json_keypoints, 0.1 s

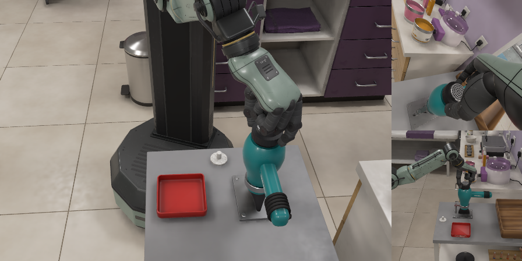R 564 435 221, 1 -1 -100, 45 89 -1, 34, tips 20 20 148, 19 91 150, 8 54 76, -13 52 68. Base. Camera 1144 485 747, -69 -23 -68, -32 95 0
{"arm": {"points": [563.0, 436.1, 340.5, 551.9, 410.9, 220.7, 575.9, 458.9, 220.3], "thumb": [20.5, 20.0, 148.5], "index": [19.5, 91.4, 149.7], "middle": [8.0, 54.3, 76.1], "ring": [-13.5, 52.0, 67.6]}, "base": [0.0, 0.0, 0.000]}

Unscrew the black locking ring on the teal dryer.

{"arm": {"points": [565.2, 435.0, 341.4, 562.4, 415.6, 221.5, 567.7, 453.3, 221.3], "thumb": [20.2, 38.0, 145.4], "index": [21.7, 73.1, 146.7], "middle": [8.0, 53.4, 76.6], "ring": [-13.5, 52.1, 67.6]}}
